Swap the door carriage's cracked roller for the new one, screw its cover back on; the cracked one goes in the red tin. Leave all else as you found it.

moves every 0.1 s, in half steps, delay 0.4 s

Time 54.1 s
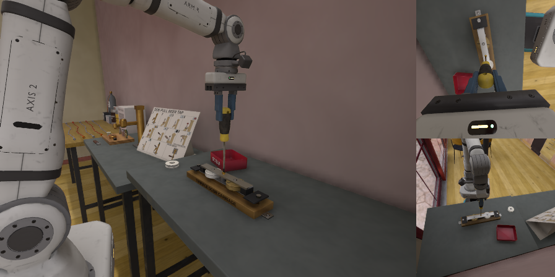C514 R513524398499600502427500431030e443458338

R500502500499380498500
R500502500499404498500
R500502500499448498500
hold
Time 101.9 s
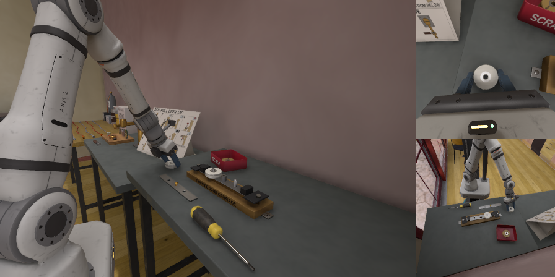C514 R465579451531585542580500440055e433464362

R502486499
R505472496500504500500
R517454483500516500500
R531442469500528500500
R547440453500536500500
R556448443500538500500
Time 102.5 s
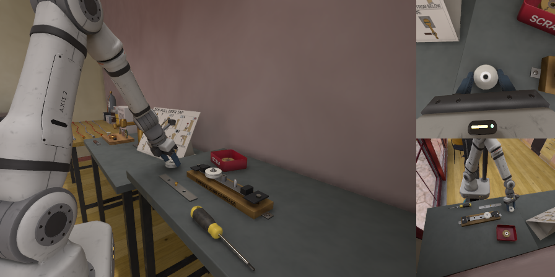C514 R466576451532585541579500439055e433463360

R561460435500540500500
R564468432499540498500
R568474428497540499500
R568478428497538499500
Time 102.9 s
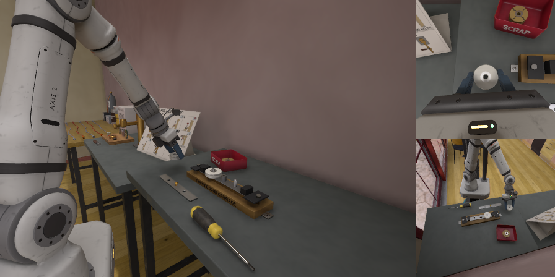C514 R474565442540585534564501423055e432460351

R569482428500540500500
R569486426500540500500
R569490426499540498500
R569494426499538498500
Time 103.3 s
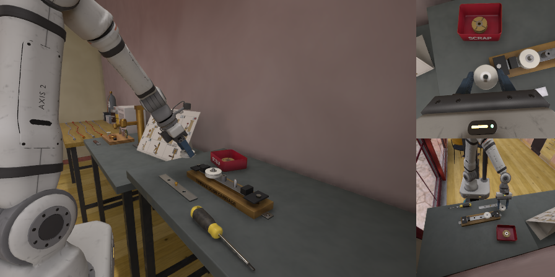C514 R487560428547586521540500408055e432458343

R566496425499540498500
R566498425498540501500
R567502427498540501500
R565510427500538500500
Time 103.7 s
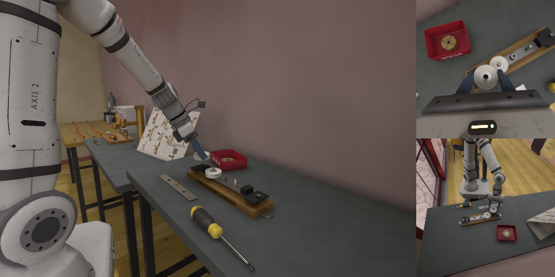C514 R501557413552585508514501401055e434457340

R560518431499538498500
R554522438499536498500
R541520455497528499500
R525514470498518501500
